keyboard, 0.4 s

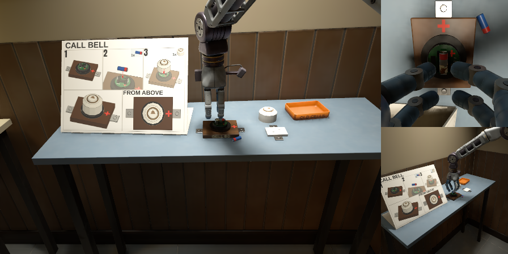R 52 388 757, 1 100 0, -2 0 -100, 16, tips 18 -17 146, 18 15 145, -18 16 145, -18 -15 145. Camera 456, -3 50 87, 100 5 0

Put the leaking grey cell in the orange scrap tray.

> f15 w1 e1 z4 middle 0 -1 0
